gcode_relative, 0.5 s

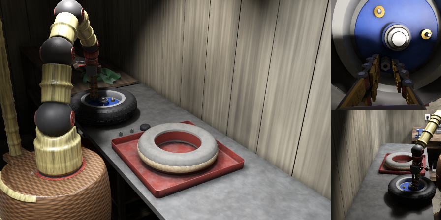R 558 419 110, 0 0 -100, -71 -70 0, 25. Base. Camera -600 -960 849, 72 55 -42, 62 -78 3

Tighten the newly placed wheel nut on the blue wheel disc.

G91 G1 X-0.1 Y0.2 Z0.1 A0.0 B-0.1 C62.6 S25.4
